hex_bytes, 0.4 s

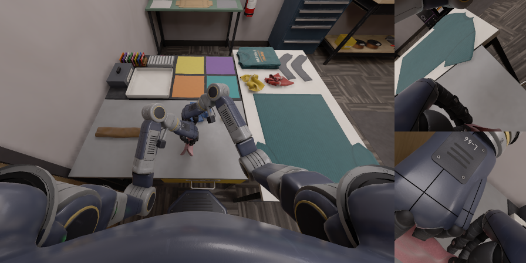R -34 581 373, 0 100 0, -100 0 1, 0, tips 17 36 125, 26 51 126, 4 51 125, -10 43 56, -22 42 51. L -34 583 275, 1 100 0, -100 1 0, 0, tips 14 -38 125, 24 -50 125, 8 -50 125, -10 -43 56, -22 -42 51. Base. Head 0 60. Camera 1529, 0 87 50, 100 0 0

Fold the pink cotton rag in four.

8228E480B800800800FFF8008008008008008008008008008008008008008008008198DF800800800800FFF800800800800800800800800800800800800800800800800800800800800
